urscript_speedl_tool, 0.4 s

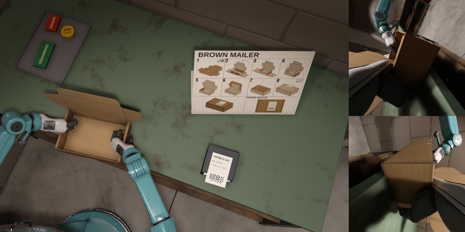R -181 1334 317, 20 73 66, -94 -4 33, 8, tips 12 34 123, 21 54 123, 4 59 124. L -412 1328 371, 21 88 43, -97 13 22, 4, tips 14 -38 121, 19 -56 122, 4 -58 122. Base. Camera 2173, 0 96 29, 100 0 0

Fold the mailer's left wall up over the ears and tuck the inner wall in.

speedl(in_tool([0.000, 0.000, 0.000, 0.00, 0.00, 0.00]), a=5) # right
rq_move(255) # right
set_thumb([0.000, 0.000, 0.000]) # right
set_index([0.000, 0.000, 0.000]) # right
set_middle([0.000, 0.000, 0.000]) # right
speedl(in_tool([0.000, 0.002, -0.001, 0.07, 0.00, -0.05]), a=5) # left
rq_move(255) # left
set_thumb([0.001, -0.009, -0.004]) # left
set_index([0.000, 0.013, -0.005]) # left
set_middle([0.001, 0.011, -0.003]) # left
set_base([0.000, 0.000, 0.000])
